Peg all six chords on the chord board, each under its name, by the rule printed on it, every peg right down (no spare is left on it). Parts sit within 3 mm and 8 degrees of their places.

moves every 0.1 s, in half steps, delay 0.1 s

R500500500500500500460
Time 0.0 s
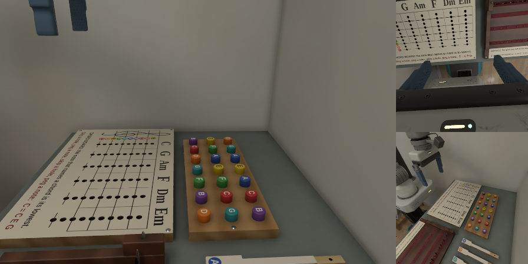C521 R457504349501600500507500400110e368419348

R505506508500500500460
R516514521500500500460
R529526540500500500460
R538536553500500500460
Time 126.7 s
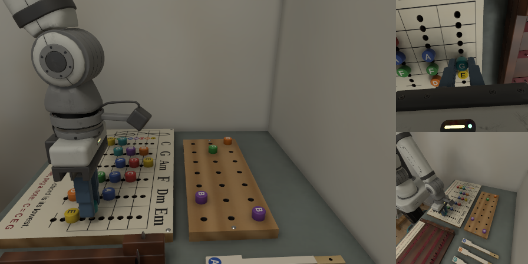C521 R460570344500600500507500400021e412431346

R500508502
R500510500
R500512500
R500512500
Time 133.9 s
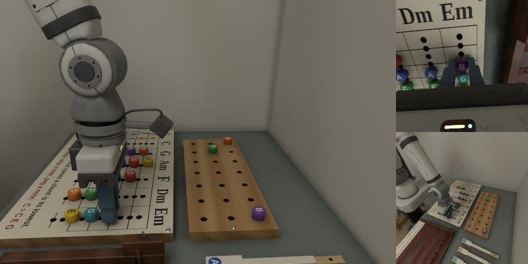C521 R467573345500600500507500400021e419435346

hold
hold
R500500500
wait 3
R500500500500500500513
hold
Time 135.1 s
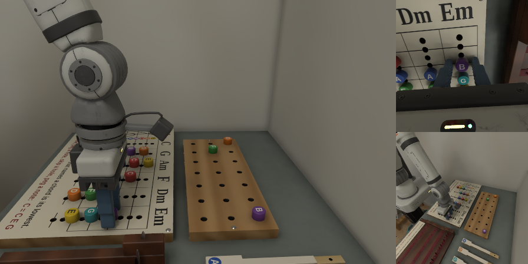C521 R467574345500600500507500400034e420436346

R500496500
R498484500
R494468500
R490448499
R482428499
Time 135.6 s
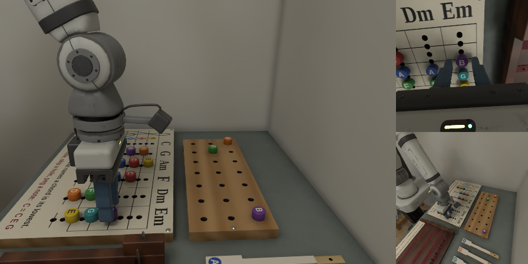C521 R467570345501600500507500400034e417434346

R472406498
R464394497
R460400497
R462416497
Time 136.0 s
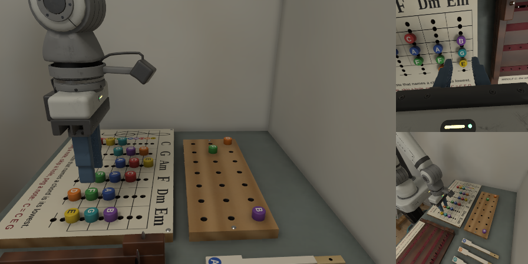C521 R461551344501600500507500400034e400426346

R466438497
R476458498
R488480499
hold
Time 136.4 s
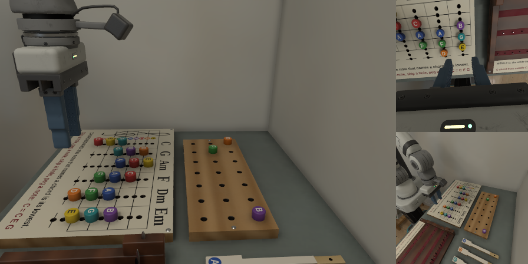C521 R455540344501600500507500400034e384421347

hold
hold
hold
hold
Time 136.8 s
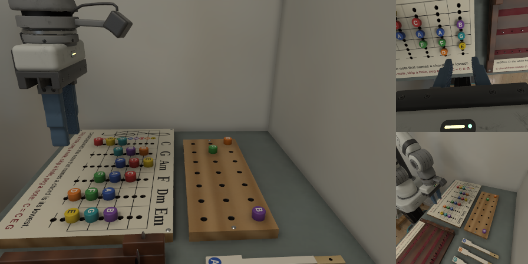C521 R455540344500600500507500400034e384421347

hold
hold
hold
hold
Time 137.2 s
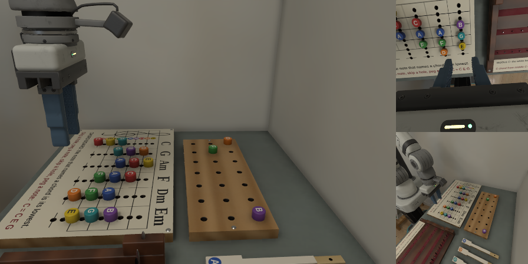C521 R455540344500600500507500400034e384421347

hold
hold
hold
hold
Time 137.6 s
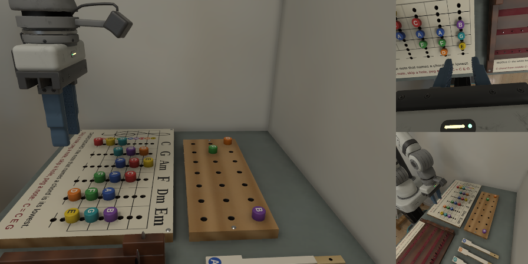C521 R455540344500600500507500400034e384421347

done
